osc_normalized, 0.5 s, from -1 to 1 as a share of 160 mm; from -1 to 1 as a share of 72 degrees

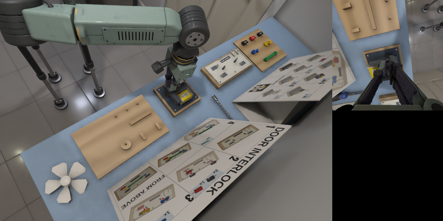R 703 347 85, 0 0 -100, -100 1 0, 6. Camera 979 96 642, -32 31 -90, 42 89 16

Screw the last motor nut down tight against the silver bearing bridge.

[-0.001, 0.000, 0.009, -0.005, -0.001, 0.000, 0.65]
